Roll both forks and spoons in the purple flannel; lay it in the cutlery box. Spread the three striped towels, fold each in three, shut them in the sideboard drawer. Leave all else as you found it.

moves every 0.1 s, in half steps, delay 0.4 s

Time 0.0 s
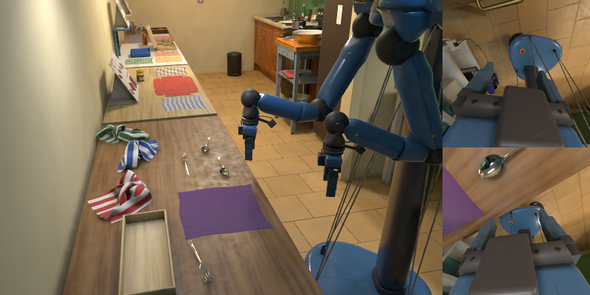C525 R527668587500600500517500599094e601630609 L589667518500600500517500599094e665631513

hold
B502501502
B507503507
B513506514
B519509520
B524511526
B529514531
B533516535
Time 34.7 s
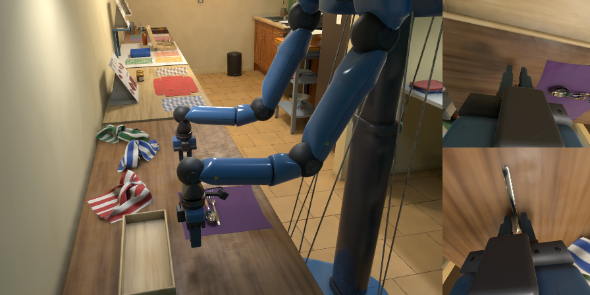C525 R460687600500600500402500480018e539622594 L478676461500600500481500598018e557619478

hold
R500500500500500500497
hold
hold
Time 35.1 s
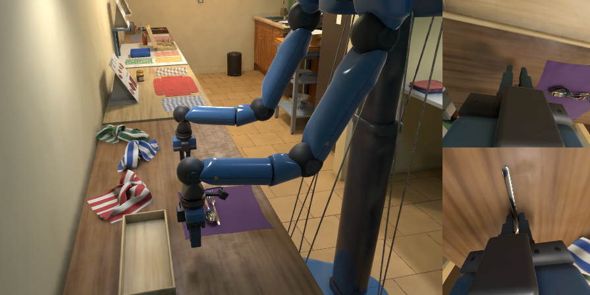C525 R460687600500600500402500480010e539621594 L478676461500600500481500598018e557619478

R501498498500500500497
hold
hold
hold
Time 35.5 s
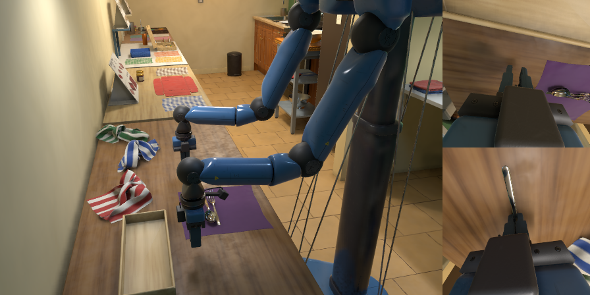C525 R460687600500600500402500480007e539621594 L478676461500600500481500598018e557619478

R502494501
R500486500
R501476498
R504468495
R506466489
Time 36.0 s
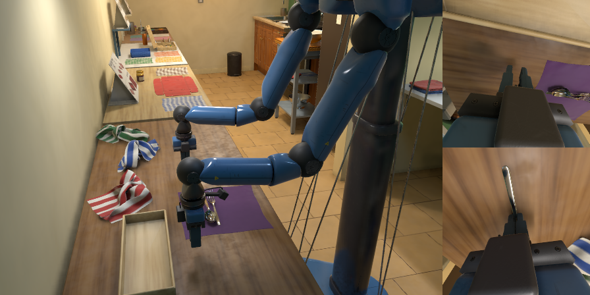C525 R460687600500600500402500480006e539621594 L478676461500600500481500598018e557619478

R506470482
R513478470
R520484453
R531488436
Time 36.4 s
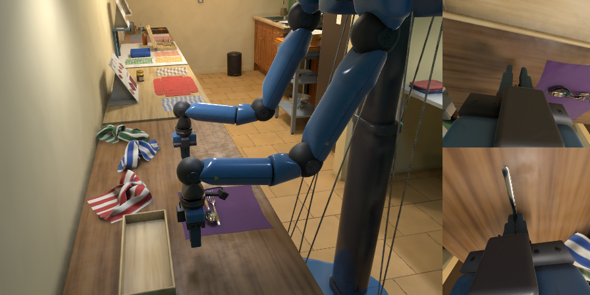C525 R460680598500600500402500481006e540622594 L478676461500600500481500598018e557619478

R539490422
R543492410
R545492404
R545494404
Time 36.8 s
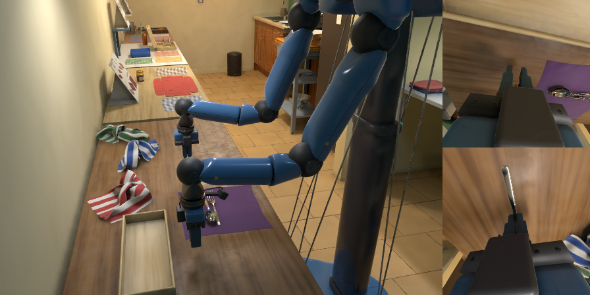C525 R465676588500600500402500480006e544623591 L478676461500600500481500598018e557619478

R543496407
R538500413
R533500420
R532502421
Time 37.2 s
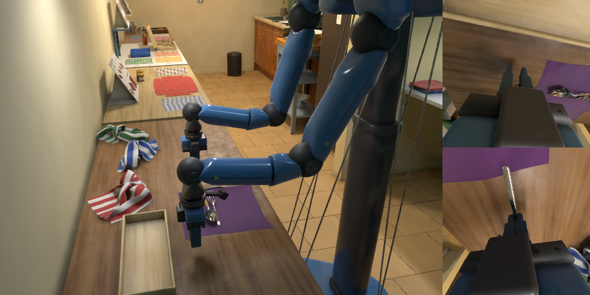C525 R473675570500600500402500480006e550625587 L478676461500600500481500598018e557619478

R531504418498498499500
R531504418
R530506420
R528508426499498502500
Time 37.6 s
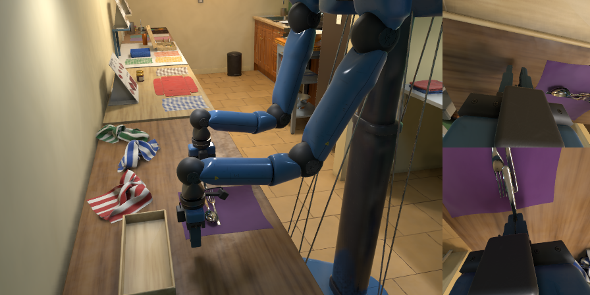C525 R481675551500600501402500480006e553626583 L478676461500600500481500598018e557619478

R525508434
R521508446498498499500
R514510458
R510516470
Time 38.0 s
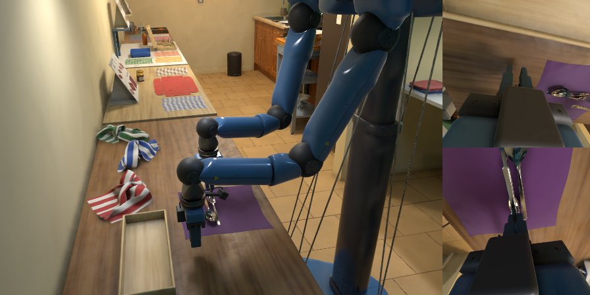C525 R489676531500600500402500479006e553625577 L478676461500600500481500598018e557619478

R506518479
R504520488
R503520492
R502516494
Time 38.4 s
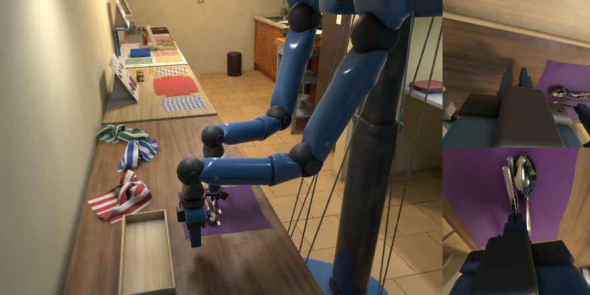C525 R492679521500600500402500478006e552624574 L478676461500600500481500598018e557619478

R500510497
R496504499
R496502499
R497502500
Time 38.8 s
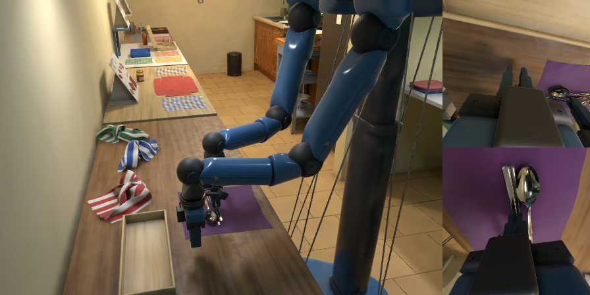C525 R493684519500600500402500478006e552623572 L478676461500600500481500598018e557619478

R497500500
hold
hold
hold
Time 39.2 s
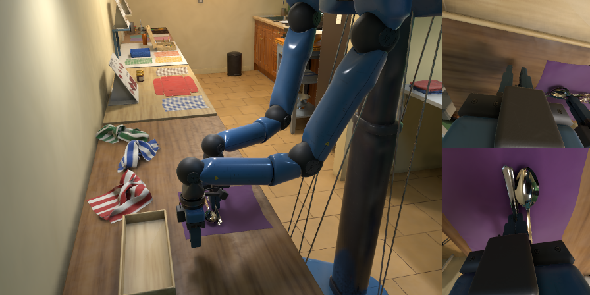C525 R492685518500600500402500478006e551623572 L478676461500600500481500598018e557619478

R500500500500500500510
hold
hold
hold
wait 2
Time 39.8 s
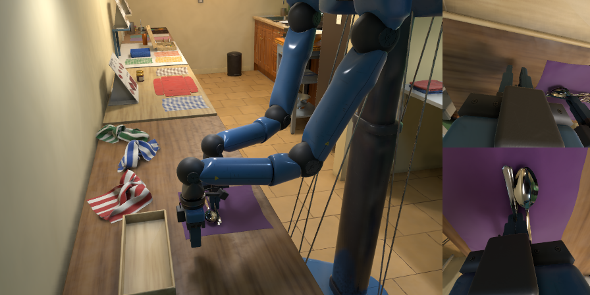C525 R491685518500600500402500478006e551623572 L478676461500600500481500598018e557619478

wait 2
R502492501 L500500500500500500532
R502482501
R500470500
R500462500 L499498502
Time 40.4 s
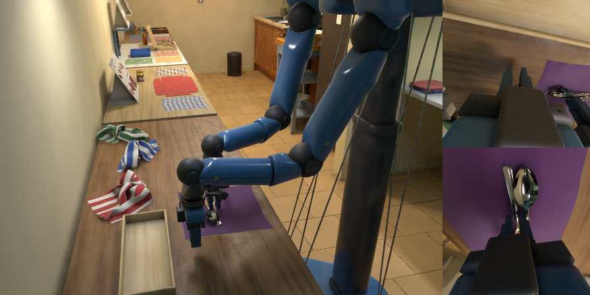C525 R491685518500600500402500478016e551623572 L478676461500600500481500598018e557619478

R498470503500510500500 L498498503
R495484506500522500500 L498500506
R490494513500530500500 L498500506
R486496519500534500500 L495498506
